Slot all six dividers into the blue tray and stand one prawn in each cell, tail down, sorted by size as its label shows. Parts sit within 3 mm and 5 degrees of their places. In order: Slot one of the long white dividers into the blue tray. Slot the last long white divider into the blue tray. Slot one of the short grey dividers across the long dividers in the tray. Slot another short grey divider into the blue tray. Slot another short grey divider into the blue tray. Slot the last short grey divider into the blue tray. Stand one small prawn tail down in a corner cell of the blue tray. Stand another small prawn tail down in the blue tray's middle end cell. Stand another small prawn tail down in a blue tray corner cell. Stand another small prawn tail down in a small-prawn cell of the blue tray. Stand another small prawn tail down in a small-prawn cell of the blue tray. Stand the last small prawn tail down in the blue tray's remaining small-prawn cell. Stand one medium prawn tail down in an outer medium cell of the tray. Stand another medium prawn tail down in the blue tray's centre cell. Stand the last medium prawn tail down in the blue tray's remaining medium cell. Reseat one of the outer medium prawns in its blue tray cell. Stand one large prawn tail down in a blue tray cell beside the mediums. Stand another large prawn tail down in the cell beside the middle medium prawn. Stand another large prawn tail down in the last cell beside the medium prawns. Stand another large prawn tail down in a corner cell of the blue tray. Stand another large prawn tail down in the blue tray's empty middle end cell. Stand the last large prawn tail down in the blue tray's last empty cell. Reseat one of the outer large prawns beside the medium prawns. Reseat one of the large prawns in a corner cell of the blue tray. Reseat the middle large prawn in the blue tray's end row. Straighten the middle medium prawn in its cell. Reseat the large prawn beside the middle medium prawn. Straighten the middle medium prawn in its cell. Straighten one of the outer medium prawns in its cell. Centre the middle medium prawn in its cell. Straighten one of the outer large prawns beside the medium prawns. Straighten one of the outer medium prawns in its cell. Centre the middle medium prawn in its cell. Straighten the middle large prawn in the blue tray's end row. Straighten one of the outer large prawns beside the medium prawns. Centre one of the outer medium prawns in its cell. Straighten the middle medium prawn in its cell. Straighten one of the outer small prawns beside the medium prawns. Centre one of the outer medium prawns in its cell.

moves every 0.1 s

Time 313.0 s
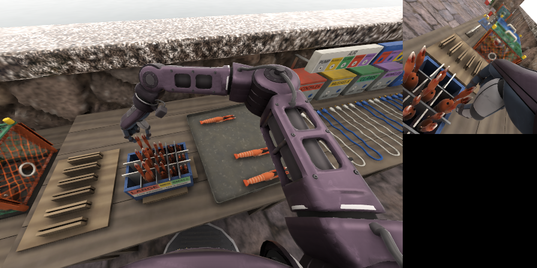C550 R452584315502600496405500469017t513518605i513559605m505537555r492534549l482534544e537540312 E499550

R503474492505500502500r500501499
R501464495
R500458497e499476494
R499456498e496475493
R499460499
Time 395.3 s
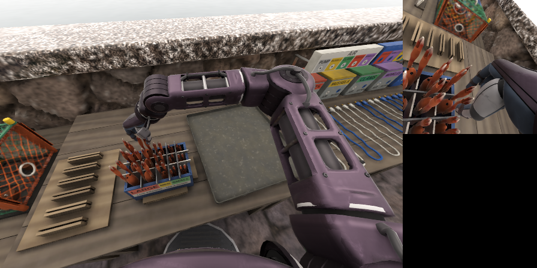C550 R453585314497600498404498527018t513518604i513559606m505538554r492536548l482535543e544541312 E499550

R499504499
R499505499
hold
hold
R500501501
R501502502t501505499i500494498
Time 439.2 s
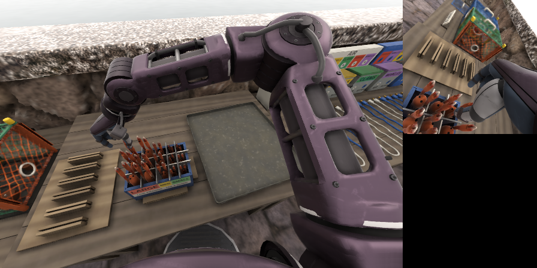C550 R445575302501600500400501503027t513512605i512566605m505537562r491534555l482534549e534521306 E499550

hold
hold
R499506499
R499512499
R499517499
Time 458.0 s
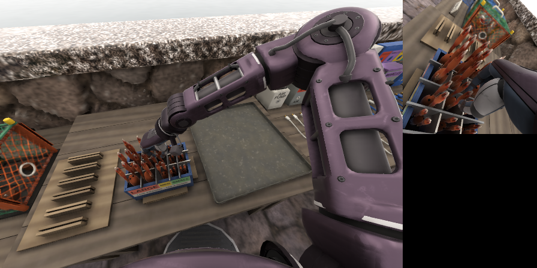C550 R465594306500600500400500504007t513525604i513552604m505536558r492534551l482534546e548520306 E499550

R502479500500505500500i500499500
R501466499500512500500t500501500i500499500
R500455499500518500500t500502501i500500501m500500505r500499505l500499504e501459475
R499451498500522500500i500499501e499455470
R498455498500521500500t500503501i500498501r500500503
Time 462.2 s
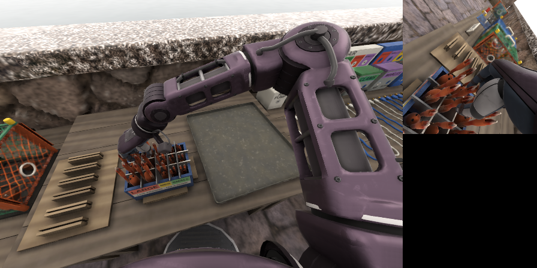C550 R456586300497599510403500475017t512519605i512561606m505536562r492534555l482533550e543524308 E499550

Ri501492498l501500498
Rt501509498i501491498m500500497r500500498l501500498
Rm500500497r500500498l501500498
Rr500500498l500500498
Rt500509498m500500497r500500498l500500498
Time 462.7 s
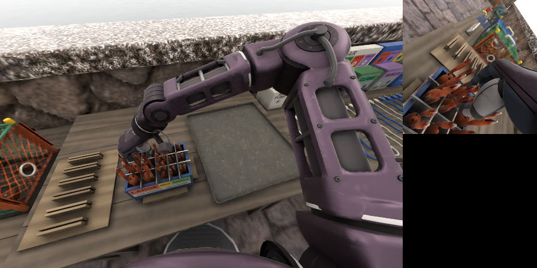C550 R456586300497599510403500475016t513519605i513560605m506537557r492534551l483533546e543524308 E499550

R499498501498500499500
R499495504496500499500r500501498l500501498
R499491508494499498500
R499487510494496498500
R498480508495489498500e497512504
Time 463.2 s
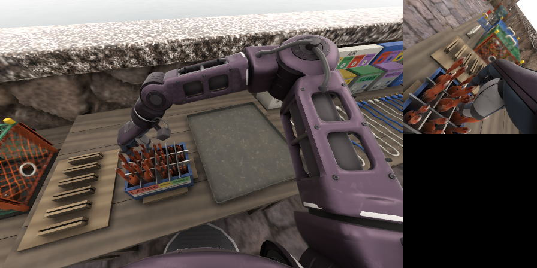C550 R456583303500600502404500472016t512519604i513560605m506536555r492535549l482534544e543528309 E499550

R498473503497480499500t501509498m500501499r499501499l500501500e492510503
R499467500498472500500
R500465499500467500500
R499464499500466500500
R499466498500468500500e471490495
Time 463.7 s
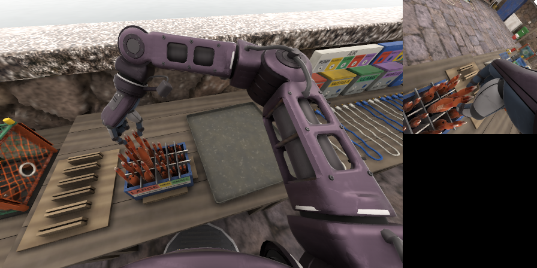C550 R456566303500600499429499429017t513519604i513560605m506537554r491535548l482535544e536532310 E499550

R499472498500474500500e475478491
R499479498501481500500e482469487
R500488499501489500500e489472488
R500495499
R500499500
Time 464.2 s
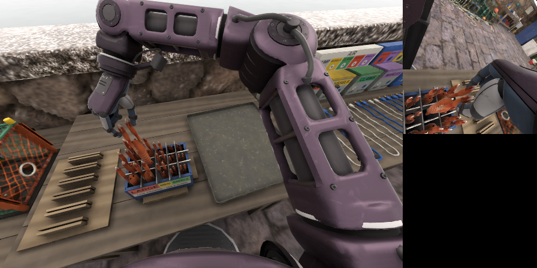C550 R456559303499600500448500415017t513519604i513560605m506537554r491535548l482535544e528521306 E499550

hold
hold
hold
hold
R500500498
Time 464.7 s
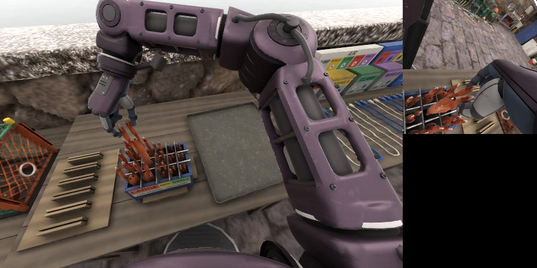C550 R456559303500600500447500415017t513519604i513560605m506537554r491535548l482535544e528521306 E499550

R500500498500500499500
hold
hold
R500506499
R500514499500500501500
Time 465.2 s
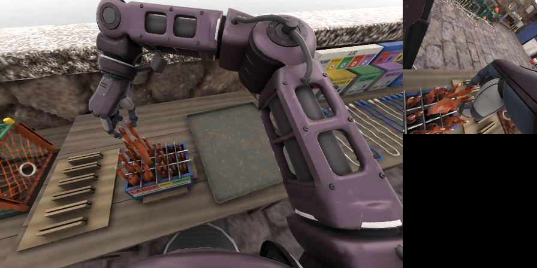C550 R456560303500600500447500415017t513519604i513560605m506537554r491535548l482535544e528522306 E499550

R501525499
R501533499500500501500e506514506
R501539498500500501500e505517507
R500540498e504517506
R500538498501500501500
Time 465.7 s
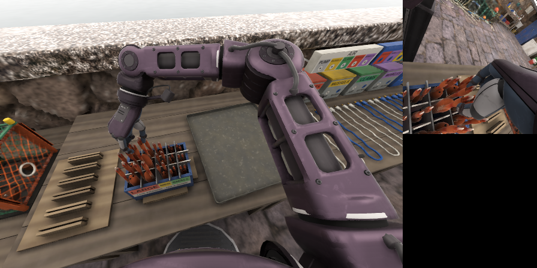C550 R456578303499600500447499415017t513519604i513560605m506537554r491535548l482535544e531529309 E499550

R500533499501500501500
R500523499
R500514499
R500506499
hold
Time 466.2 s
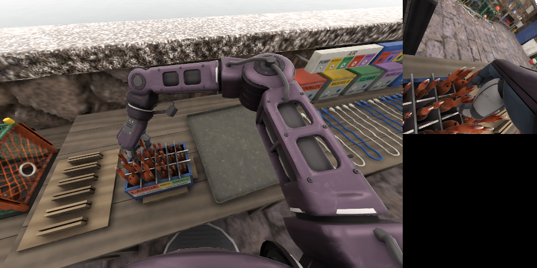C550 R456586303498600500447499415016t513520604i513560605m506537554r491535548l482535544e531535311 E499550

hold
R498498500
R497496501
R496496501
R496498501
R497502500
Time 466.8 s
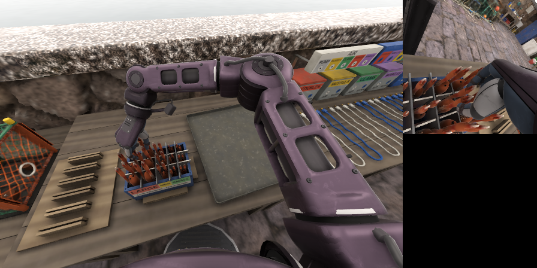C550 R455585303498600500447499415016t513520604i513560605m506537554r491535548l482535544e530535311 E499550

R498505500
Rt502509499
hold
hold
R502502497
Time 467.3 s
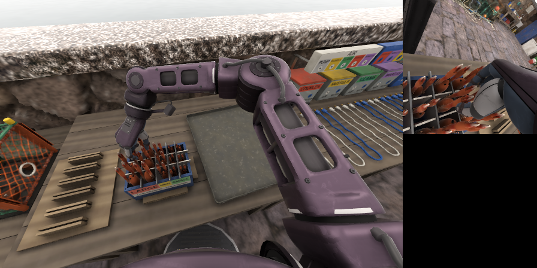C550 R455586304498600500447499415017t513519605i513560605m506537554r491535548l482535544e530536311 E499550

R504502496t501507499i500493499
R504502497t500502500i500498500
R502501498t500499500i500501500
Rt500497500i500503500
Rt500495500i500505500
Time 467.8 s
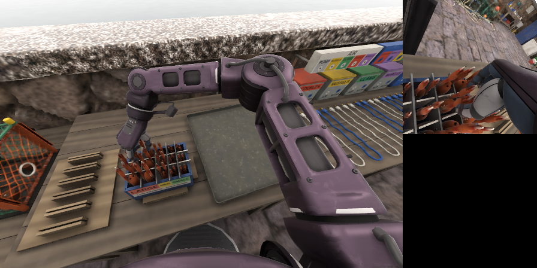C550 R456587303498600500447499415020t513517605i512562605m506537554r491535548l482535544e531536311 E499550

Rt500493500i500506500m500499504r500499502l500499502
Rt500496500i500503500m500499506r500498503l500499503
Rm500499506r500499505l500500503
R500499499m500500504l500500502
R500492499r500500503e501492498
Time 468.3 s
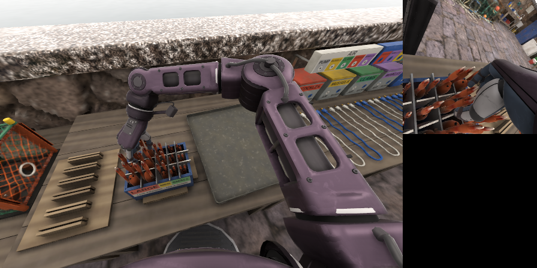C550 R456586303498600500447499415027t513512605i512567605m506536561r491534553l481534548e531536311 E499550

R499483499l500500501
R498473500m500500501r500500502
R496468501l500500501
R495470502
R494477502e493488495
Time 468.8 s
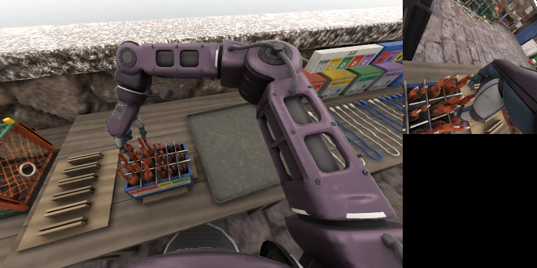C550 R455573304498600500447499415027t513512605i512567605m506536562r491534556l481534549e530530309 E499550

R495487501
R497495500
hold
hold
hold
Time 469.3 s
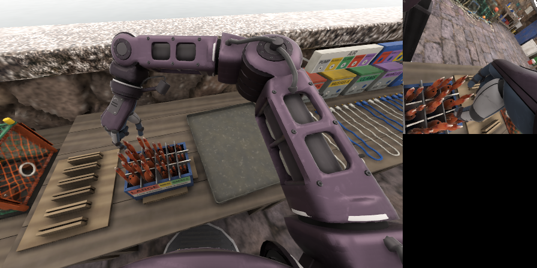C550 R454571304498600500447499415027t513512605i512567605m506536562r491534556l481534549e528528308 E499550

hold
hold
R504505497501504501500
R508510495502508502500
R513516493503512503500
